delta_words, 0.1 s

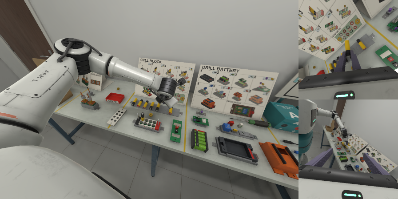R 426 177 -34, -58 21 79, 74 -26 62, 128. L 84 395 464, 8 77 63, 66 44 -61, 20. Base. Head 27 40. Camera 515, 0 64 77, 100 0 0

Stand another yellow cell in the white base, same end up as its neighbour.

R right 0 L left 21 up 8 near 17 tipaway 3 cw 11 tipleft 14 close 20 B500500500 E499500
